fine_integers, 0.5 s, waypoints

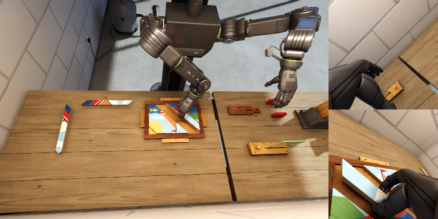R 462 -15 45, 0 0 -100, 74 -68 0, 24, tips 13 19 104, 20 55 106, 6 56 105, -9 36 47, -18 35 43. L 501 279 312, 0 0 -100, -100 0 0, 81, tips 13 10 103, 18 -89 104, 3 -90 105, -11 -90 102, -24 -88 86. Base. Camera 863 -179 826, -48 6 -87, 0 100 7
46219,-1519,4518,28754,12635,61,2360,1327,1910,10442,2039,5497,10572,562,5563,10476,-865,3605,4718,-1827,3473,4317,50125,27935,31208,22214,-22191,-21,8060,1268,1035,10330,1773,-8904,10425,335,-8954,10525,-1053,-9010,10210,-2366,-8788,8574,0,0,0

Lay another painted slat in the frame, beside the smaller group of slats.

46329,-2010,3327,28894,12472,217,917,1449,3498,10045,1834,4529,10289,516,5014,10250,-795,3458,4728,-1768,3381,4325,50130,27850,31230,22222,-22205,-14,8060,1268,1035,10330,1773,-8904,10425,335,-8954,10524,-1053,-9010,10210,-2366,-8788,8573,-20,-33,-1
